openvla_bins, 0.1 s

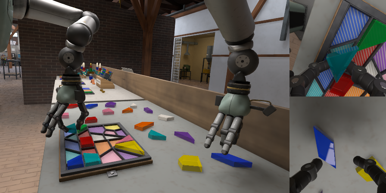R 251 135 547, -8 98 16, -69 6 -72, 52, tips 0 -36 145, 23 102 129, 0 34 147, -23 102 129. L -254 105 645, -5 99 15, 69 -8 72, 24, tips 0 23 145, 23 -83 142, 0 -19 147, -23 -84 142. Base. Camera 298, 5 -98 -19

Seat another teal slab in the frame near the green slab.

128 128 128 128 128 128 106 128 128 128 128 128 128 128 128 128 128 128 128 129 130 128 129 128 129 18 128 128 128 128 128 128 128 128 128 128 128 128 128 128 128
